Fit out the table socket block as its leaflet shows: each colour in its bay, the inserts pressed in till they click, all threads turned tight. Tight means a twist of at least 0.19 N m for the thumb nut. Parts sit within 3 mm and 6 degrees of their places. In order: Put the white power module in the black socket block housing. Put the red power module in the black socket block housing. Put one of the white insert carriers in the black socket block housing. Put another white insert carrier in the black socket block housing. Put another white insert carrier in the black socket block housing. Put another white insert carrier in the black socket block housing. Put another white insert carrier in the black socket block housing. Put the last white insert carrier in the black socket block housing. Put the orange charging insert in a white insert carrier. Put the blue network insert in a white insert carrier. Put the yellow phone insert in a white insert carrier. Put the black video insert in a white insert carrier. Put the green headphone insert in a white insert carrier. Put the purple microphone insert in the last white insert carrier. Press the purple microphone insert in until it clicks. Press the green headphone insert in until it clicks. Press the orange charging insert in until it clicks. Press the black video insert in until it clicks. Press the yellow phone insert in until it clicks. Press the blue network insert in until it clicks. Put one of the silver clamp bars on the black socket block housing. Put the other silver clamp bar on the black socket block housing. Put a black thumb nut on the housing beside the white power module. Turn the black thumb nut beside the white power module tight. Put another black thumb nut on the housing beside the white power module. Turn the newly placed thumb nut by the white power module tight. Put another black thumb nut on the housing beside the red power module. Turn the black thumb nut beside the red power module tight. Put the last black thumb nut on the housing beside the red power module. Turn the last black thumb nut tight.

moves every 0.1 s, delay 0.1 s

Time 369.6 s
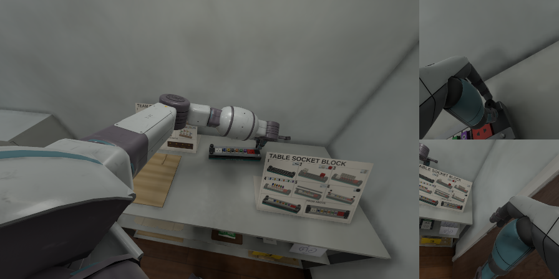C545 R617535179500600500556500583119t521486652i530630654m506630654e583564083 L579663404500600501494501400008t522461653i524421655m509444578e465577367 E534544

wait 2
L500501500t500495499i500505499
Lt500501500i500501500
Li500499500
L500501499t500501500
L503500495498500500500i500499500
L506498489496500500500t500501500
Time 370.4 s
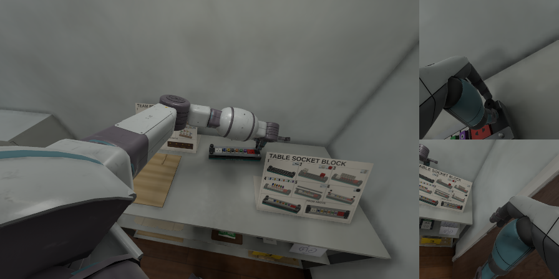C545 R617535179500600500556500583119t521486652i530630654m506630654e583564083 L579663404500600501494501400010t522462653i523419655m509444578e466577366 E534544

L510498485t500504500i500498499
L512499482
L505500477i501505498
L493500475i500506499e493499501
L478500486t500501500m500500501
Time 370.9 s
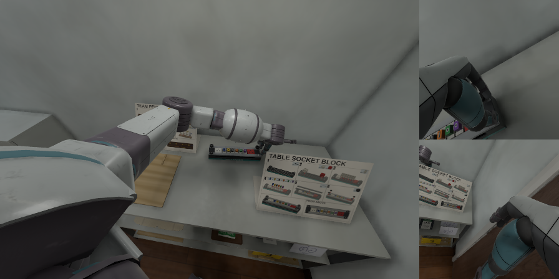C545 R617535179500600500556500583119t521486652i530630654m506630654e583564083 L582663394500600498493498400016t522466653i523415654m509444578e468578366 E534544

L470499502499500500500t500502500m500501506
L476501517i500500501m500501507
L489501526m500500507
L505501522i500499500m500500504
L516500511e516497500
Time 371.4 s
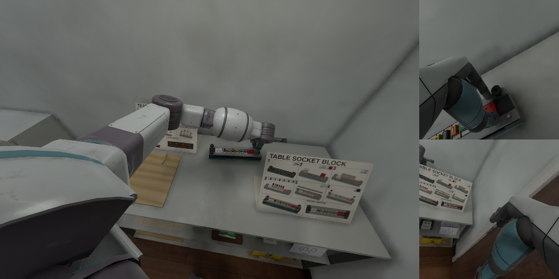C545 R617535179501600500556500583119t521486652i530630654m506630654e584564083 L573663400500600497494497400017t521468653i523417655m509445586e459577367 E534544

L520499502m499500503
L520499497i500501500
L518500491m500500503
L515500484i501507499m500500502
L506500477i501509499m500500502
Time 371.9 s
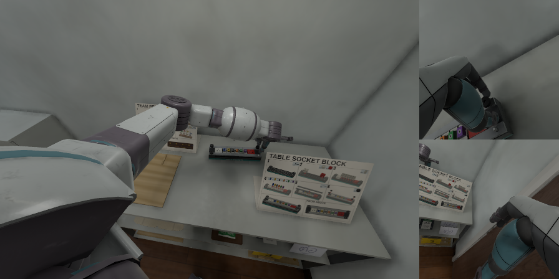C545 R617535179500600500556500583119t521486652i530630654m506630654e583564082 L582663399500600497494497400020t521468653i522410655m509445590e468577366 E534544

L493499475i501510499m500500502e493500501
L478499485i501507499e480497503
L470499501500500500500i500501500e472495504
L476501516i499497500
L490501525
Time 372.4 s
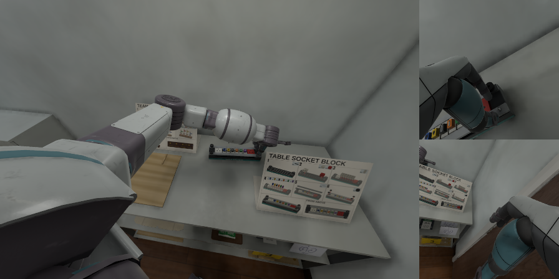C544 R617535179500600500556500583119t521486652i530630654m506630654e583564083 L574662394500600498493498400015t521468653i523419654m509445592e461577367 E534544

L505500522
L516501511
L520500503
L520499497i500501500
L518499490e517499498
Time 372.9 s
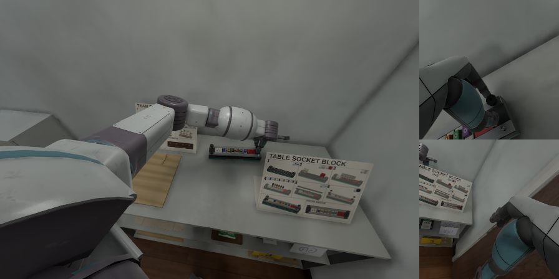C545 R617535179500600500556500583119t521486652i530630654m506630654e583564083 L579663402500600497494497400019t521468653i522411655m509445592e466577366 E534544

L515500484i501506499
L505500477i501509499
L493500474i501509499
L478499485i501507499
L470499501i500501500e472495504
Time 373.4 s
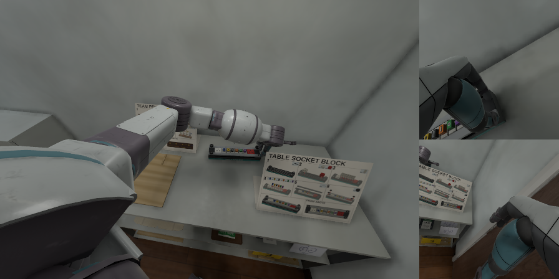C544 R617536179500600500556500583119t521486652i530630654m506630654e583564083 L578662393500600498493498400015t521468653i523419654m509445592e464578367 E534544

L476501517i499497500e479493504
L490501526
L505502521
L517500511
L520499503
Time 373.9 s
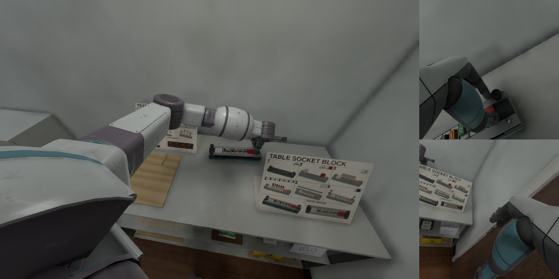C545 R617535179500600500556500583119t521486652i530630654m506630654e583564083 L575663401500600497494497400018t521468653i522415655m509445592e462576367 E534544

L519499497
L518499490
L515500484i501506500e514500498
L505500477i501509499e504499500
L493499474i501510499e492500501
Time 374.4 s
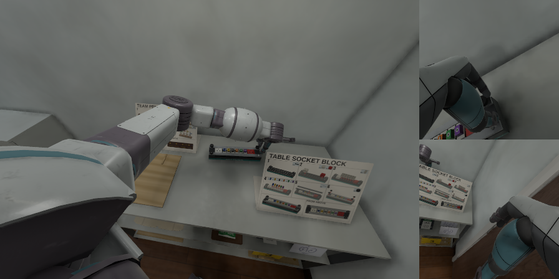C545 R617535179500600500556500583119t521486652i530630654m506630654e583564083 L582662396500600497493497400018t521468653i523413655m509445592e468577366 E534544

L478500484e479500503
L470499501i500500499e472497504
L476501517i500497500e479496503
L490501526
L506500522
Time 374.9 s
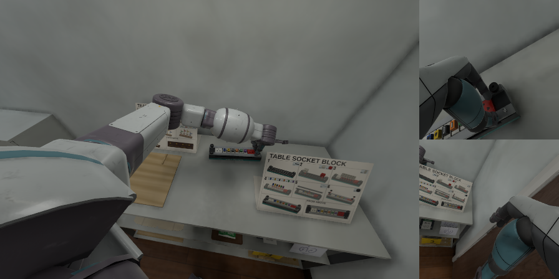C545 R617535179501600500556500583119t521486652i530630654m506630654e584564083 L573662399500600498493498400016t521468653i523417654m509445592e459576367 E534544

L516500511
L520499503
L520499497i500501500
L518500490
L515500484i501506499e513500498
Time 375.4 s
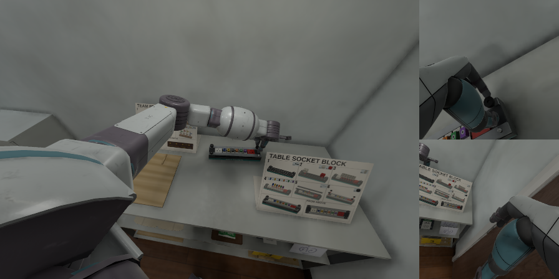C545 R617535179500600500556500583119t521486652i530630654m506630654e583564083 L580662401500600497494497400019t521468653i522411655m509445592e466577366 E534544

L505500477i501508499e504499500
L493499474i501509499
L478500484i500507499
L470499501i499500500
L476500517i499497500
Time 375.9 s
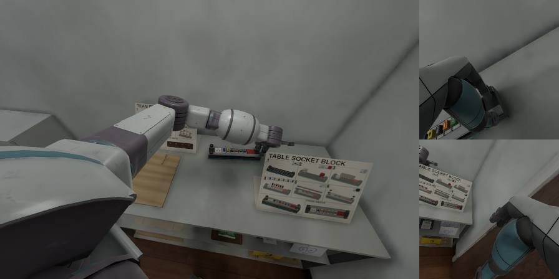C544 R617535179500600500556500583119t521486652i530630654m506630654e583564083 L575662393500600498493498400015t521468653i523420654m509445592e461577367 E534544

L490502526e492494502
L506501521
L517500511
L519500503
L520499497i500501500
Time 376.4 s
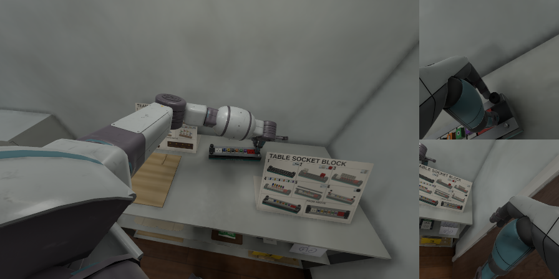C545 R617535179500600500556500583119t521486652i530630654m506630654e583564083 L577663402500600497494497400019t521468653i522413655m509445592e464576367 E534544

L518499490
L515500484i501506500
L505500477i501509499e504500499
L493500474i501510499e493499501
L479499485e480498503
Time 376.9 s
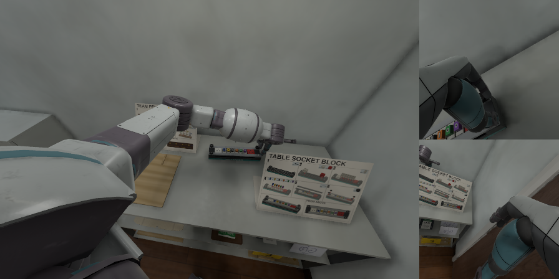C545 R617536179500600500556500583119t521486652i530630654m506630654e583564083 L581662394500600498493498400016t521468653i523418655m509445592e467577366 E534544

L470500500i500500499
L476499517i500497500
L490501526
L505501521
L517501510i499499500
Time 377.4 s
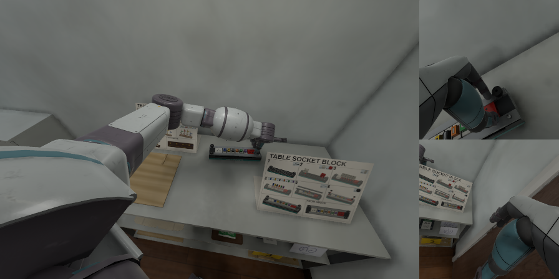C545 R617535179501600500556500583119t521486652i530630654m506630654e584564083 L574663400500600497493497400017t521468653i523417655m509445592e460577367 E534544

L521499504e521498499
L522499501
L518500501
L512500502i501505500
L505499502i500502500
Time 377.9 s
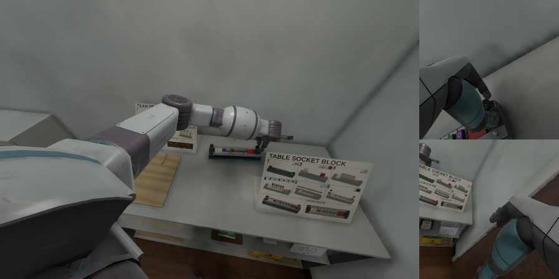C545 R617535179500600500556500583119t521486652i530630654m506630654e583564083 L582663403500600497493497400017t521468653i523416655m509445592e469577366 E534544

hold
L500500500
hold
L500500500
L495501496
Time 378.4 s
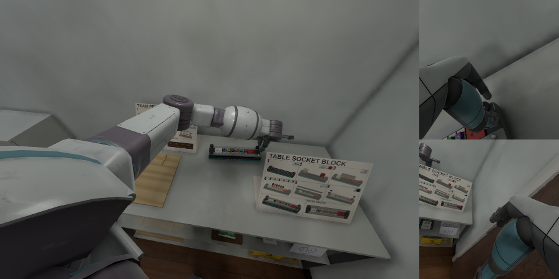C545 R617535179500600500556500583119t521486652i530630654m506630654e583564083 L583662403500600497493497400017t521468653i523417655m509445592e469577366 E534544

L492501493500501500500
L498500489
L506500485
L502501478e503500499
L492500475i501507499e493499501
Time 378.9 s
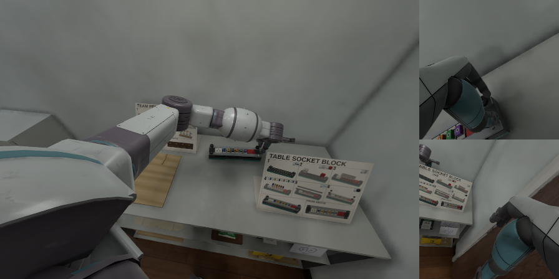C545 R617535179500600500556500583119t521486652i530630654m506630654e583564083 L582663396500600498492498400019t521468653i523412655m509445592e468577366 E534544

L478499486i500507499e480498503
L469501501i500503499e473498504
L476500517i500499500e479496503
L490500526
L506500522
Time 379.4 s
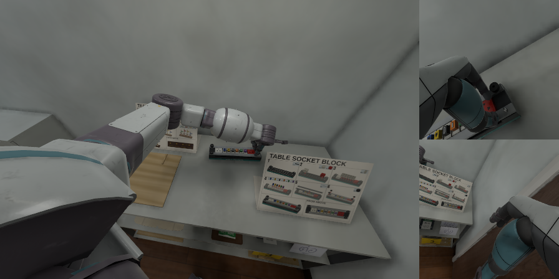C545 R617535179501600500556500583119t521486652i530630654m506630654e584564083 L572662399501600498492498400016t521468653i523417655m509445592e459576367 E534544

L517501511
L520500502
L520499497
L518500491e517500498
L515500484i501506499
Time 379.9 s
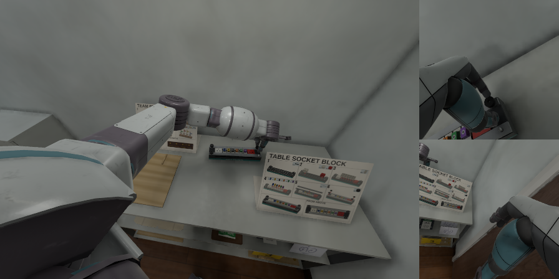C545 R617535179500600500556500583119t521486652i530630654m506630654e583564083 L581662401500600497493497400020t521468653i522410656m509445592e467577366 E534544

L505500477i501508499
L493500474i501509499
L478500485i500507499
L469500501i499501500e473495504
L476501517i499498500e480493504
